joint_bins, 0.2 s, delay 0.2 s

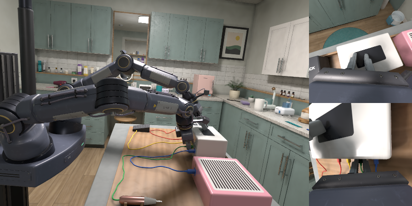R joints 3 72 43 55 -52 52 36, 680 33 900, 27 40 -88, 4 -91 -41, 12. L joints -11 59 -5 50 -10 39 -9, 762 96 979, 55 -19 -81, -33 -94 0, 23. Torso joints 509. Base. Camera 506 -807 1249, 0 98 -19, 100 1 8

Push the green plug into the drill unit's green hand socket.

128 128 128 128 128 128 128 55 128 128 128 128 128 128 128 55 128 128 128 128
